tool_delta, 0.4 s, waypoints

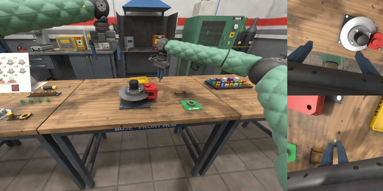R 122 289 723, 0 100 0, -60 0 80, 12. L -193 121 581, 0 100 0, 99 0 10, 110. Base. Head -6 31. Camera 409, 0 53 85, 100 0 0

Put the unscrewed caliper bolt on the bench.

R468510555500499582488 L500500500 B500500500
